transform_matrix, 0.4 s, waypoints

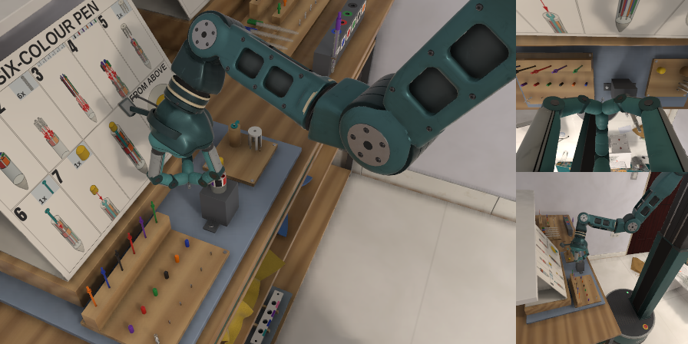R 506 -34 139, 0 0 -100, -45 -90 0, 0, tips 0 -8 136, 7 4 136, -8 4 136. Base. Camera 146 419 760, 32 -61 -73, -89 -46 0
matrix: 0.895 -0.446 0.002 0.506 -0.446 -0.895 0.001 -0.034 0.001 -0.001 -1.000 0.139; gripper: 0.000; thumb: 0.000 -0.008 0.136; index: 0.007 0.004 0.136; middle: -0.008 0.004 0.136
base: 0.000 0.000 0.000

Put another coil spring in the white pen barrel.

matrix: 0.898 -0.437 -0.049 0.500 -0.439 -0.893 -0.094 -0.053 -0.002 0.106 -0.994 0.141; gripper: 0.001; thumb: 0.000 -0.004 0.134; index: 0.002 0.002 0.132; middle: -0.002 0.000 0.132
base: 0.000 0.000 0.001
